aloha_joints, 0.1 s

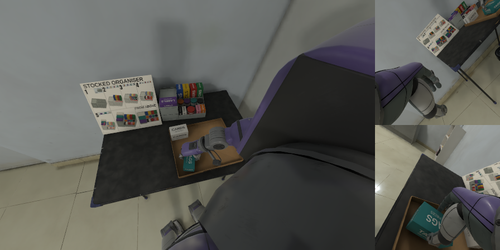R joints 4 61 -46 118 35 -31 1, 248 -175 810, 1 0 -100, 64 77 1, 33, tips 15 13 124, 15 78 125, 7 44 67, -10 40 59. L joints -32 20 52 104 90 -68 -86, 176 455 881, 27 3 -96, -81 54 -21, 40, tips 15 -19 124, 24 -74 125, 6 -75 125, -10 -40 66. Torso joints 532. Base. Head -35 55. Camera 72 -41 1417, 47 -33 -82, -57 -82 0
[-0.561, 0.351, 0.903, 1.816, 1.567, -1.187, -1.495, 0.42, 0.015, -0.019, 0.124, 0.024, -0.074, 0.125, 0.006, -0.075, 0.125, -0.010, -0.040, 0.066, 0.070, 1.064, -0.797, 2.064, 0.616, -0.534, 0.013, 0.35, 0.015, 0.013, 0.124, 0.015, 0.078, 0.125, 0.007, 0.044, 0.067, -0.010, 0.040, 0.059, 0.532, 0.000, 0.000, 0.000, -0.610, 0.961]

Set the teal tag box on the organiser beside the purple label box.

[-0.561, 0.351, 0.903, 1.816, 1.567, -1.187, -1.495, 0.42, 0.015, -0.020, 0.124, 0.024, -0.074, 0.125, 0.006, -0.075, 0.125, -0.010, -0.040, 0.066, 0.180, 1.116, -0.801, 2.095, 0.752, -0.585, -0.019, 0.20, 0.016, 0.022, 0.123, 0.016, 0.070, 0.125, 0.007, 0.044, 0.065, -0.010, 0.041, 0.057, 0.532, 0.000, 0.000, 0.000, -0.609, 0.961]
